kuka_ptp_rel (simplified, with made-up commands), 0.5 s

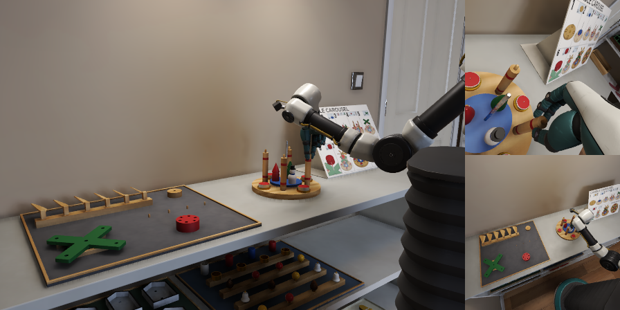R joints 36 -3 80 -40 -106 69, 531 -305 948, -1 3 -100, 15 -99 -3, 13, tips 14 32 125, 24 60 125, 6 60 125, -10 42 56, -22 42 51. Torso joints 377. Base. Camera 32 871 1205, 56 -81 -20, -82 -57 0

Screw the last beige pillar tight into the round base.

PTP_REL {A1 -11.01, A2 10.60, A3 22.47, A4 33.66, A5 13.02, A6 -46.30}
GRIP(20.0)
SET_thumb({thumb_x -0.5, thumb_y -9.8, thumb_z 1.3})
SET_index({index_x 0.2, index_y 6.1, index_z 0.2})
SET_middle({middle_x 0.0, middle_y 4.4, middle_z 0.4})
SET_ring({ring_x 0.1, ring_y -0.2, ring_z 1.1})
